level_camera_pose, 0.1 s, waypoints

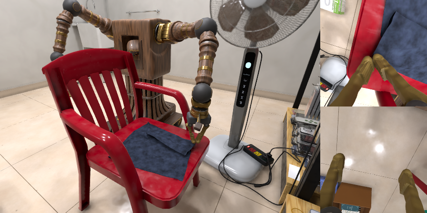R -577 374 1001, 0 100 0, 83 0 -56, 100. L 148 432 599, -2 100 1, -100 -2 -3, 1. Camera 826, 0 42 91, 100 0 0
R356594500500600500583500444100 L537608400498600501400498497001

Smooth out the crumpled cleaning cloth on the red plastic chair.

R356593500500600500583500444100 L541608406496599509401497483000
